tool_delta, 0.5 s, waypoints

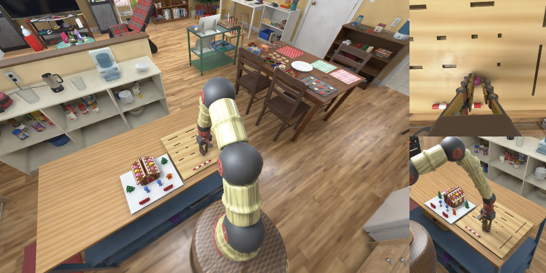R -1 950 616, 0 100 -1, 85 0 53, 19. Base. Camera 1850, 0 78 62, 100 0 0

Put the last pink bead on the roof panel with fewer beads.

R504435442515500500481 B500500500
